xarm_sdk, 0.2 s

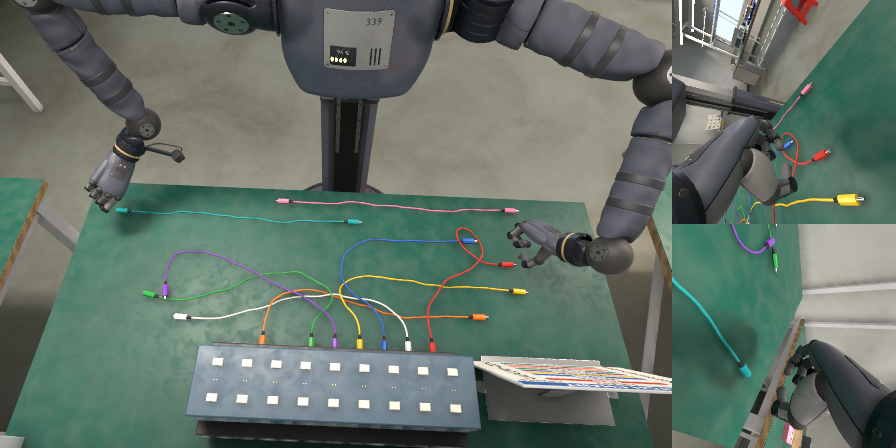R 237 -594 871, -2 -69 -72, 100 -3 0, 9, tips 18 30 107, 18 64 108, 6 43 74, -10 40 66, -22 39 60. L 365 379 881, 8 -41 -91, 98 18 0, 10, tips 18 -29 106, 18 -65 108, 6 -43 74, -10 -41 65, -22 -39 59. Base. Camera 791 -37 1760, -49 1 -87, -2 100 2
right.set_servo_cartesian([236.6, -594.2, 870.7, -179.7, 43.9, 88.7])
right.set_gripper_position(81)
right.move_thumb(17.7, 29.6, 106.5)
right.move_index(17.5, 64.3, 107.8)
right.move_middle(6.4, 43.1, 73.9)
right.move_ring(-10.1, 39.7, 65.6)
right.move_little(-21.5, 39.5, 59.8)
left.set_servo_cartesian([364.6, 378.9, 881.3, -179.9, 24.4, 100.7])
left.set_gripper_position(87)
left.move_thumb(17.8, -29.1, 106.0)
left.move_index(17.7, -64.7, 107.6)
left.move_middle(6.5, -43.2, 73.9)
left.move_ring(-10.3, -40.7, 65.4)
left.move_little(-21.8, -39.0, 59.4)
base.move(0.0, 0.0, 0.0)

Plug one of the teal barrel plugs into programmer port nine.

right.set_servo_cartesian([237.5, -585.6, 855.6, -179.8, 43.9, 88.7])
right.set_gripper_position(82)
right.move_thumb(17.6, 29.4, 106.6)
right.move_index(17.3, 63.2, 107.6)
right.move_middle(6.4, 43.2, 74.2)
right.move_ring(-10.2, 39.7, 64.7)
right.move_little(-21.3, 39.5, 60.0)
left.set_servo_cartesian([364.6, 379.0, 881.3, -179.9, 24.4, 100.7])
left.set_gripper_position(86)
left.move_thumb(17.8, -29.4, 106.1)
left.move_index(18.6, -64.4, 107.5)
left.move_middle(6.5, -43.1, 74.0)
left.move_ring(-10.3, -40.6, 64.8)
left.move_little(-21.1, -39.2, 59.0)
base.move(-0.1, 0.0, 0.0)
